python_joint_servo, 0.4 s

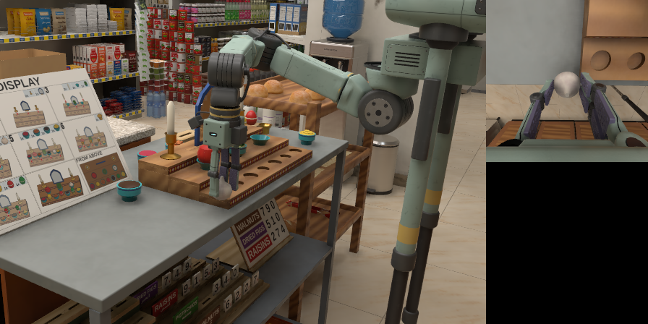R joints 3 107 -85 115 -72 87 112, 463 367 69, 0 1 -100, 0 -100 -1, 45. Torso joints 611. Base. Camera -90 1286 475, 46 -83 -31, -87 -50 5
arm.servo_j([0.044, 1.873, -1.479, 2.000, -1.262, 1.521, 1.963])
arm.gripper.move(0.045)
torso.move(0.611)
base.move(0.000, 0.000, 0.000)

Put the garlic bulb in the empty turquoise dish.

arm.servo_j([0.341, 1.876, -1.345, 2.250, -1.188, 1.548, 1.939])
arm.gripper.move(0.040)
